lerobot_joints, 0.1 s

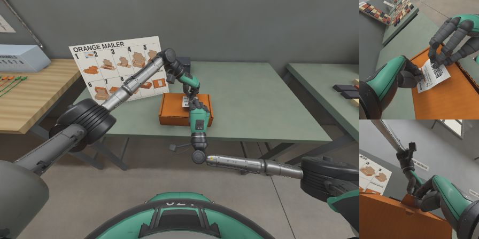R joints 39 37 -87 107 -76 -81 119, 486 -51 951, 96 12 -27, 28 -12 95, 5, tips 15 35 124, 21 54 127, 4 56 125, -12 50 121, -27 53 109. L joints 66 7 -52 58 76 -76 -52, 560 -53 928, 1 0 -100, -3 100 0, 0, tips 13 -51 121, 22 -48 125, 2 -49 124, -13 -51 122, -27 -53 109. Torso joints 290. Base. Head 0 48. Camera 111 0 1337, 61 0 -79, 0 -100 0
{"right_j1.pos": 39.2, "right_j2.pos": 37.0, "right_j3.pos": -86.5, "right_j4.pos": 107.1, "right_j5.pos": -76.4, "right_j6.pos": -81.1, "right_j7.pos": 118.6, "right_grip.pos": 5, "right_thumb_x.pos": 15.0, "right_thumb_y.pos": 34.8, "right_thumb_z.pos": 123.6, "right_index_x.pos": 20.8, "right_index_y.pos": 54.2, "right_index_z.pos": 126.6, "right_middle_x.pos": 4.1, "right_middle_y.pos": 55.9, "right_middle_z.pos": 124.8, "right_ring_x.pos": -11.7, "right_ring_y.pos": 49.7, "right_ring_z.pos": 120.9, "right_little_x.pos": -27.0, "right_little_y.pos": 53.3, "right_little_z.pos": 109.3, "left_j1.pos": 65.8, "left_j2.pos": 7.0, "left_j3.pos": -51.7, "left_j4.pos": 58.4, "left_j5.pos": 75.7, "left_j6.pos": -76.1, "left_j7.pos": -51.7, "left_grip.pos": 0, "left_thumb_x.pos": 12.8, "left_thumb_y.pos": -50.6, "left_thumb_z.pos": 120.8, "left_index_x.pos": 21.6, "left_index_y.pos": -48.2, "left_index_z.pos": 124.6, "left_middle_x.pos": 2.2, "left_middle_y.pos": -48.7, "left_middle_z.pos": 124.0, "left_ring_x.pos": -12.9, "left_ring_y.pos": -50.8, "left_ring_z.pos": 121.7, "left_little_x.pos": -27.4, "left_little_y.pos": -52.9, "left_little_z.pos": 109.4, "t1.pos": 289.6, "forward.pos": 0.0, "left.pos": 0.0, "turn_left.pos": 0.0, "pan.pos": 0.0, "tilt.pos": 47.9}

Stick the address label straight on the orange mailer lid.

{"right_j1.pos": 39.3, "right_j2.pos": 37.0, "right_j3.pos": -86.5, "right_j4.pos": 107.0, "right_j5.pos": -76.3, "right_j6.pos": -81.0, "right_j7.pos": 118.6, "right_grip.pos": 31, "right_thumb_x.pos": 15.0, "right_thumb_y.pos": 19.9, "right_thumb_z.pos": 123.6, "right_index_x.pos": 20.9, "right_index_y.pos": 66.7, "right_index_z.pos": 126.0, "right_middle_x.pos": 4.1, "right_middle_y.pos": 65.8, "right_middle_z.pos": 124.9, "right_ring_x.pos": -11.7, "right_ring_y.pos": 65.7, "right_ring_z.pos": 121.9, "right_little_x.pos": -28.0, "right_little_y.pos": 67.3, "right_little_z.pos": 109.3, "left_j1.pos": 65.7, "left_j2.pos": 6.8, "left_j3.pos": -51.8, "left_j4.pos": 57.7, "left_j5.pos": 75.7, "left_j6.pos": -76.0, "left_j7.pos": -52.2, "left_grip.pos": 0, "left_thumb_x.pos": 19.1, "left_thumb_y.pos": -73.6, "left_thumb_z.pos": 107.2, "left_index_x.pos": 19.3, "left_index_y.pos": -32.2, "left_index_z.pos": 116.8, "left_middle_x.pos": 4.4, "left_middle_y.pos": -41.1, "left_middle_z.pos": 119.7, "left_ring_x.pos": -12.9, "left_ring_y.pos": -50.8, "left_ring_z.pos": 121.8, "left_little_x.pos": -27.5, "left_little_y.pos": -53.6, "left_little_z.pos": 109.4, "t1.pos": 289.3, "forward.pos": -0.1, "left.pos": 0.0, "turn_left.pos": 0.0, "pan.pos": -0.1, "tilt.pos": 47.9}
